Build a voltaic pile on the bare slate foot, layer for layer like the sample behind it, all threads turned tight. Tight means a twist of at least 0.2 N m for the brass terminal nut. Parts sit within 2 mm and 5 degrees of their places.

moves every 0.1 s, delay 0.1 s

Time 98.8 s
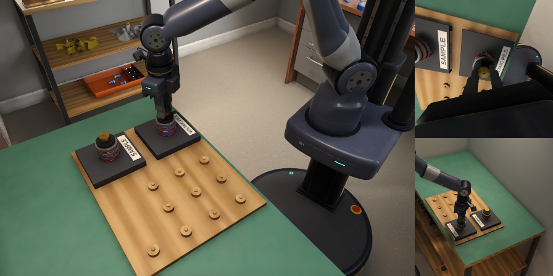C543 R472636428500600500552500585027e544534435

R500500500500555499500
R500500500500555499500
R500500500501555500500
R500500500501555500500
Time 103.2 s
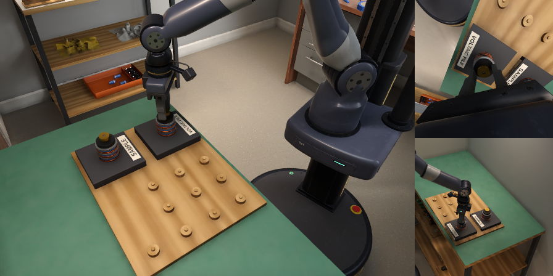C543 R471636428500600500487500401038e544534435

R501499500500500500475
hold
hold
R500500500
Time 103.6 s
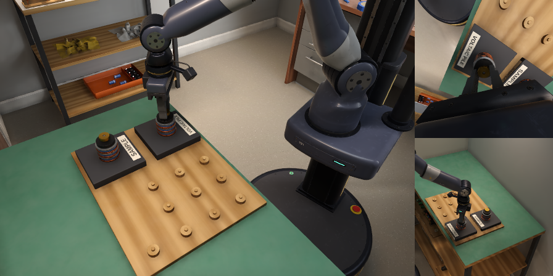C543 R472636428500600500488500401027e544534435

hold
hold
R500500500500523500500
R500500500500547500500
R500500500500556500500
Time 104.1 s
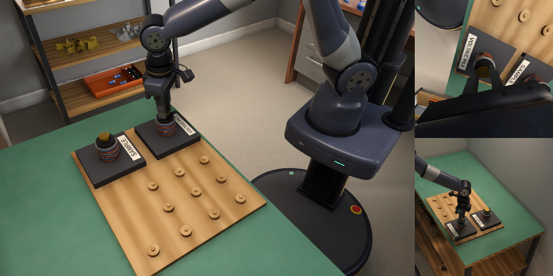C543 R472636428500600500465500406027e544534435

R500500500500555500500
R500500500500555500500
R500500500500556500500
R500500500500556500500
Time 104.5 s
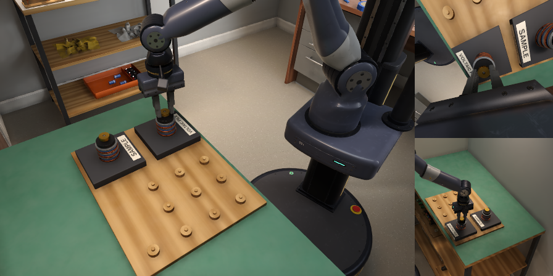C543 R471636428500600500404500473027e544534435

R500500500500555500500
R500500500500555499500
R500500500500555499500
R500500500501555499500
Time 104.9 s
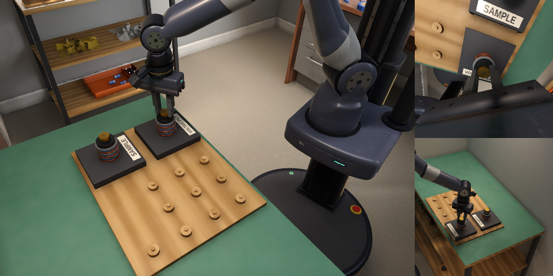C543 R471636428500600500410500544027e544534435

R500500500501556500500
R500500500500556500500
R500500500500555500500
R500500500500555500500
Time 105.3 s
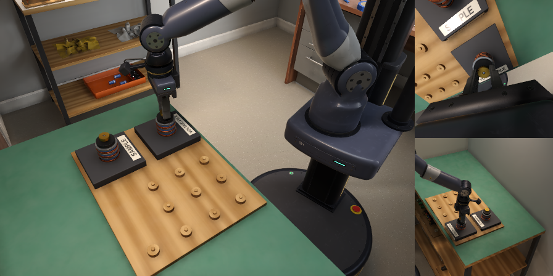C543 R471636428500600500473500596027e544534435

R500500500500555500500
R500500500501555500500
R500500500501556500500
R500500500501555500500
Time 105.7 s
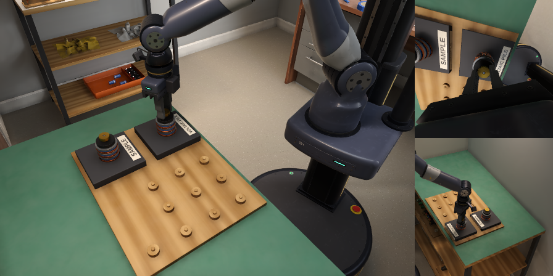C543 R471636428500600500553500585027e544534435

R500500500500555500500
R500500500500555500500
R500500500500556500500
R500500500501555500500
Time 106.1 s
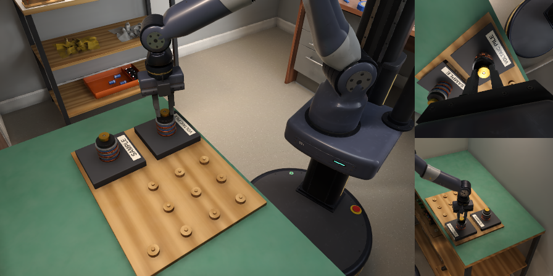C543 R471636428500600500600500508027e544534435

R500500500501555500500
R500500500500556500500
R500500500500556500500
R500500500500556500500
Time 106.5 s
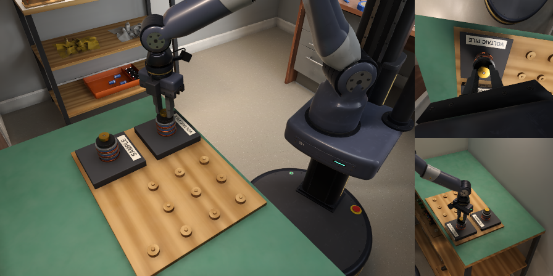C543 R471636428500600500579500439027e544534435

R500500500500551500511
R500500500500532500500
R500500500500512500500
hold
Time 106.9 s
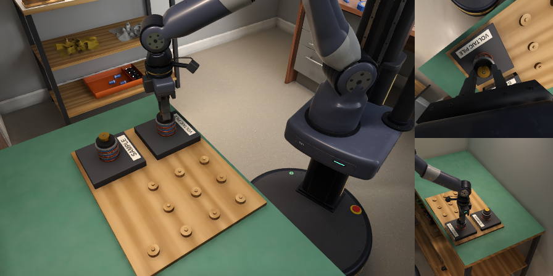C543 R471636428500600500532500405038e544534435

R501499500500496500500
R501499500500476500500
R501499500500456500500
R501499500500447500500
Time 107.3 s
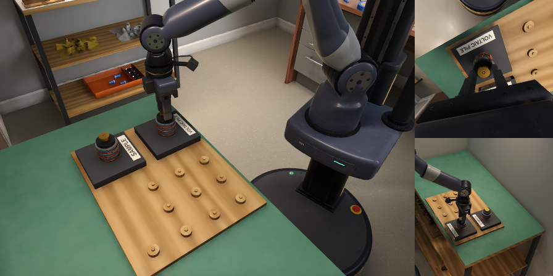C543 R471636428500600500553500415038e544534435

R501500500499444500500
R500500500499444500500
R500500501500445500500
R501499501500444501500
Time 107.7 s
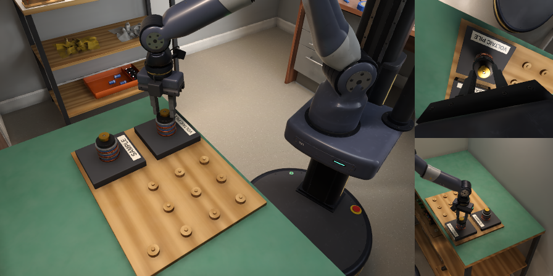C543 R471636428500600500598500482038e544534435

R501499500499445500500
R501499500499445500500
R500500500500445500500
R500500500500444500500
